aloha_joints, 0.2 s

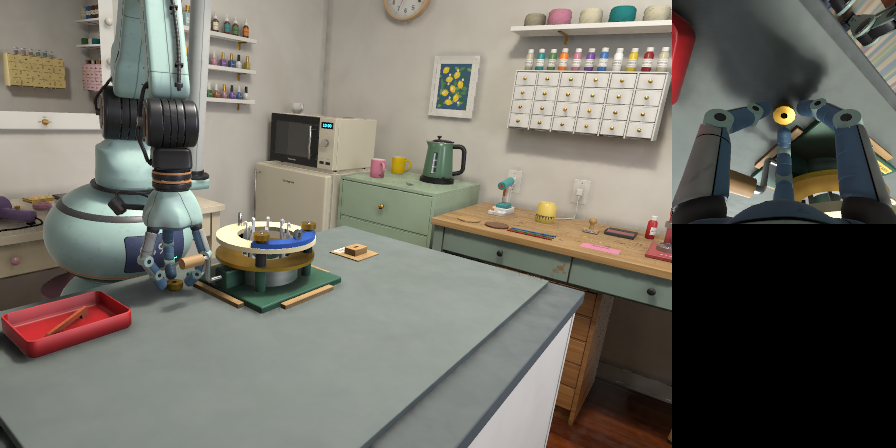R joints 20 26 122 4 27 -122, 382 -143 36, 1 0 -100, -14 99 0, 34, tips 0 -25 147, 22 13 147, -22 13 147. Torso joints 310. Base. Camera 1036 -553 334, -59 76 -25, 78 63 7
[0.350, 0.461, 2.124, 0.074, 0.464, -2.124, 0.24, 0.000, -0.025, 0.147, 0.022, 0.013, 0.147, -0.022, 0.013, 0.147, 0.310, 0.000, 0.000, 0.000]

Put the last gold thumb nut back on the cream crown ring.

[0.349, 0.475, 2.125, 0.075, 0.449, -2.126, 0.24, 0.000, -0.024, 0.147, 0.022, 0.012, 0.147, -0.022, 0.013, 0.147, 0.310, 0.000, 0.000, 0.000]
